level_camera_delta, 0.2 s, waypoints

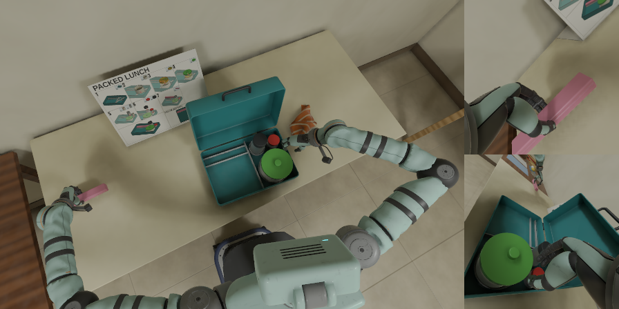R 272 882 323, 0 100 0, -97 0 24, 28, tips 13 19 105, 18 59 106, 4 59 105. L -542 976 144, 0 100 0, 48 0 -88, 24, tips 13 -19 104, 17 -56 106, 4 -56 105. Base. Camera 1823, 5 95 32, 100 -5 0

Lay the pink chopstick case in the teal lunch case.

R500500500500500500499t500500500i500500500m500500500 L523493506502501500485t502484496i500511497m500505498
